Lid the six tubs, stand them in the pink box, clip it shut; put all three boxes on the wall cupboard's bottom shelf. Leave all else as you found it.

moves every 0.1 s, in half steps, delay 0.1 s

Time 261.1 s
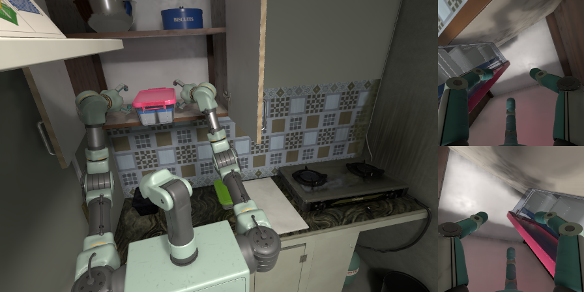C526 R454559522446514583416494447090t500447647i546526646m454527646e503613448 L394555489501515599400503501073t500546647i538478646m462478646e390613415

L524498348
R493498495 L511506372506494489500e488516500
R483498493 L496516405515490476500e491542506
R462498488 L482526437523484464500
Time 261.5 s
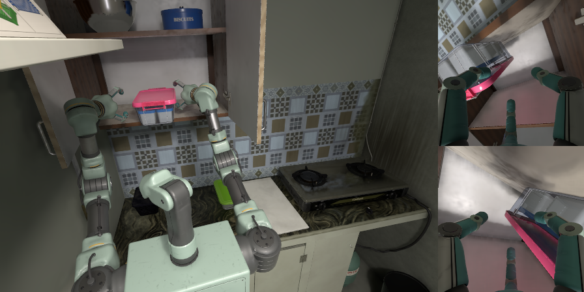C526 R453559521445514582417494445090t500447647i546526646m454527646e503614448 L397555468500513599400505499079t500548647i541476646m459476647e388615415

R440498486 L474532456528482459500
R422498483 L473534462531480457500
R412498479 L473532462531480455500
R411496476 L471532460531480455500e512580513
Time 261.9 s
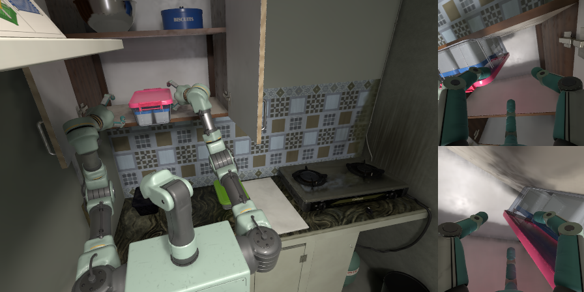C526 R445559520445514582417494445089t500447647i546525646m454527646e499613447 L393560462492500600404526492079t500548647i541476646m459476647e387625417

R411496474i500502501 L473530460531482457500e518576512
R411496474i500503501 L479524469523486466500e513562509
R413498477500500500500 L490514480e507542505
R413498477
